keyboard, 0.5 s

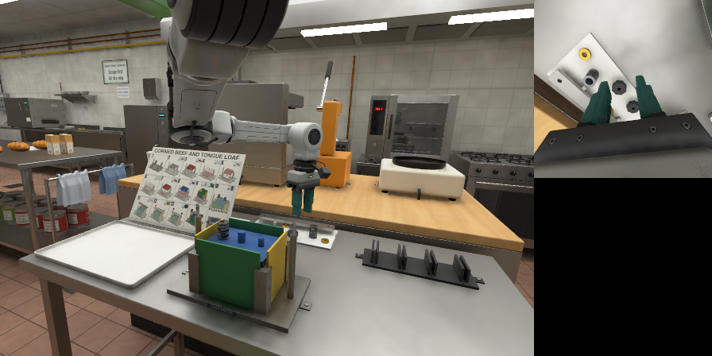R 115 277 796, 0 100 -1, -75 -1 -66, 38. Base. Camera 400, 1 22 98, 100 -3 0

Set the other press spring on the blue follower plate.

> d46 f40 w46 e6
